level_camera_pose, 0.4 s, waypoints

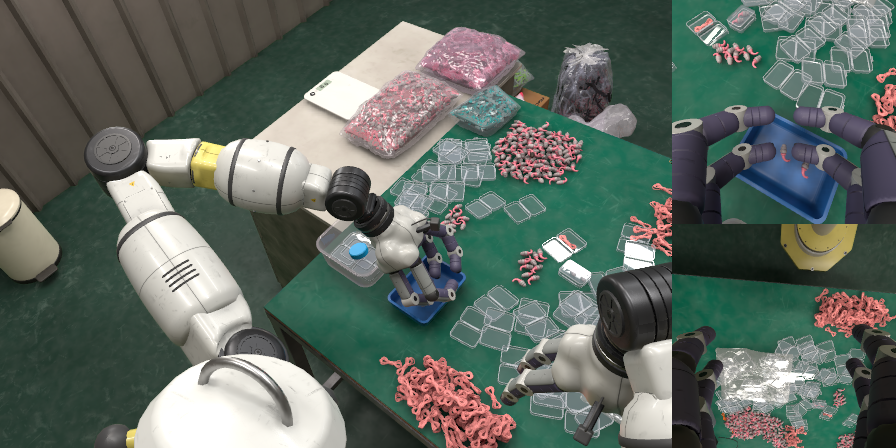R 258 918 329, 0 100 0, -80 0 61, 202, tips 29 -117 235, 29 116 235, -29 116 235, -29 -116 235. L 94 1141 742, 58 80 -17, -28 0 -96, 23, tips 29 24 210, 29 -25 211, -29 -24 211, -29 24 211. Camera 1197, -11 77 63, 99 14 0
R565730332500600500420500561202t500500500i500500500m500500500r500500500 L523785436558580483472500404023t500500500i500500500m500500500r500500500

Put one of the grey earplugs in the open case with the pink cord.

L523789436559579483473500404018i500504500m500504500r500496500
